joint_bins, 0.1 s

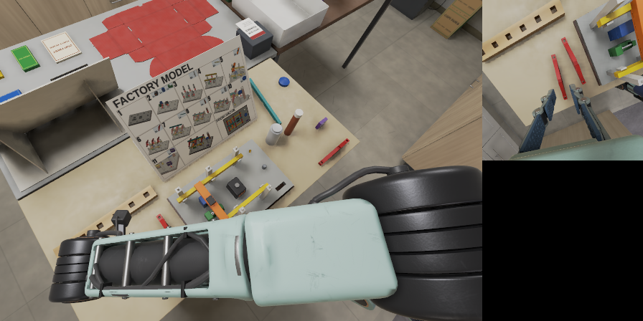R joints -60 60 -4 64 5 57 66, 370 535 130, -1 -1 -100, -19 -98 1, 36. Torso joints 455. Base. Camera 283 408 741, 24 -32 -92, -63 -77 10

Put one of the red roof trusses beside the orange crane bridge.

128 134 128 124 128 125 129 67 128 128 128 128
